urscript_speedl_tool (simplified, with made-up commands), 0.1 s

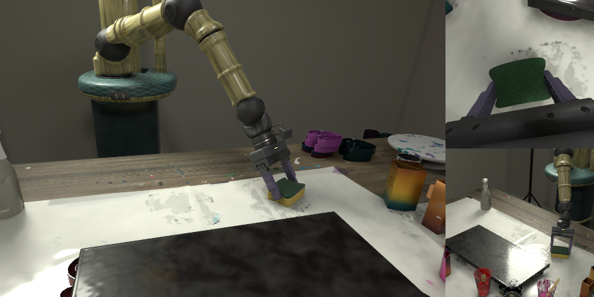R 179 380 676, 44 81 -39, -65 -1 -76, 79. Camera 402, 2 38 93, 100 -4 0

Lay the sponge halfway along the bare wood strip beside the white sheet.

speedl(in_tool([-0.091, -0.004, -0.060, 0.00, 0.00, 0.00]), a=5)
rq_move(73)
